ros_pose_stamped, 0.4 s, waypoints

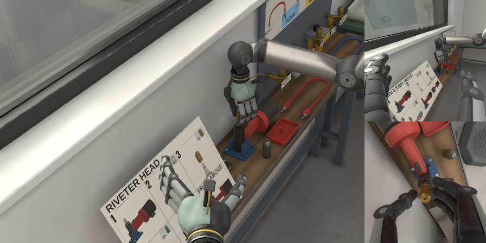R 600 -256 156, 1 0 -100, -83 55 0, 27, tips 0 -24 145, 23 21 146, 0 22 147, -23 21 146. L 465 334 484, 41 -91 -7, -90 -39 -21, 126, tips 0 76 145, 23 -74 147, 0 -74 147, -23 -74 147. Base. Camera 190 906 1127, 37 -69 -62, -91 -42 -8
right_pose: {position: {x: 0.5997, y: -0.2555, z: 0.1557}, orientation: {x: -0.472, y: 0.881, z: 0.000, w: 0.004}}
right_gripper: {position: 0.0275}
right_thumb: {thumb_x: 0.0000, thumb_y: -0.0237, thumb_z: 0.1446}
right_index: {index_x: 0.0230, index_y: 0.0210, index_z: 0.1462}
right_middle: {middle_x: 0.0000, middle_y: 0.0215, middle_z: 0.1466}
right_ring: {ring_x: -0.0230, ring_y: 0.0214, ring_z: 0.1462}
left_pose: {position: {x: 0.4648, y: 0.3342, z: 0.4839}, orientation: {x: 0.568, y: -0.460, z: 0.609, w: 0.307}}
left_gripper: {position: 0.1261}
left_thumb: {thumb_x: 0.0000, thumb_y: 0.0757, thumb_z: 0.1449}
left_index: {index_x: 0.0230, index_y: -0.0741, index_z: 0.1465}
left_middle: {middle_x: 0.0000, middle_y: -0.0741, middle_z: 0.1465}
left_ring: {ring_x: -0.0230, ring_y: -0.0741, ring_z: 0.1465}
base: {forward: 0.0000, left: 0.0000, turn_left: 0.000}

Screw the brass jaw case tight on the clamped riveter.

right_pose: {position: {x: 0.5998, y: -0.2555, z: 0.1558}, orientation: {x: -0.805, y: 0.593, z: -0.001, w: 0.002}}
right_gripper: {position: 0.0206}
right_thumb: {thumb_x: 0.0000, thumb_y: -0.0197, thumb_z: 0.1445}
right_index: {index_x: 0.0230, index_y: 0.0170, index_z: 0.1462}
right_middle: {middle_x: 0.0000, middle_y: 0.0165, middle_z: 0.1466}
right_ring: {ring_x: -0.0230, ring_y: 0.0174, ring_z: 0.1462}
left_pose: {position: {x: 0.4648, y: 0.3340, z: 0.4840}, orientation: {x: 0.568, y: -0.460, z: 0.609, w: 0.306}}
base: {forward: 0.0002, left: 0.0001, turn_left: 0.001}
